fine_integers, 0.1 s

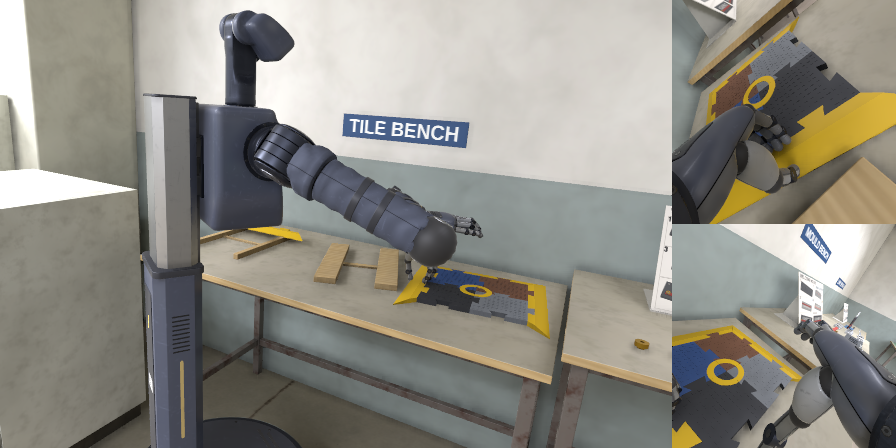R 571 -201 186, 50 3 -87, 77 -48 42, 96, tips 15 -36 106, 22 130 107, 4 130 108, -12 131 104, -31 125 83. L 620 -43 28, -4 -4 -100, -59 81 -1, 28, tips 15 -25 124, 21 -69 126, 4 -67 125, -13 -70 122, -27 -72 109. Base. Camera -329 -1078 530, 51 83 -24, 86 -51 6
57090,-20105,18569,24286,14496,6675,9600,1532,-3645,10643,2154,12969,10707,415,13004,10847,-1231,13096,10413,-3064,12498,8345,61991,-4323,2811,9572,-29381,357,2819,1527,-2455,12441,2056,-6896,12558,401,-6651,12460,-1267,-6955,12167,-2748,-7165,10944,0,0,0

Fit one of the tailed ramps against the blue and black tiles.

57317,-20099,18418,24309,14507,6645,9600,1539,-3645,10648,2143,13020,10658,432,13047,10797,-1236,13102,10407,-3063,12523,8317,61812,-3762,1469,9579,-29239,-55,3274,1533,-2248,12443,2161,-7002,12553,318,-7496,12749,-1268,-7155,12169,-2745,-7358,10943,-2,0,1
